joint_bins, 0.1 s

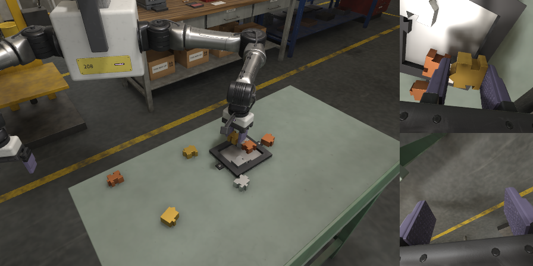R joints 85 47 -86 102 -93 91 -125, 529 -240 99, 0 0 -100, 0 -100 0, 94. L joints 81 77 -88 106 86 -85 -21, 452 465 68, 0 1 -100, -77 -64 0, 42. Torso joints 280. Base. Camera 1139 226 690, -75 12 -65, 16 99 0

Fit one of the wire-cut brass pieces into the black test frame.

128 128 128 128 128 128 128 255 127 127 128 127 128 128 117 88 128 128 128 128
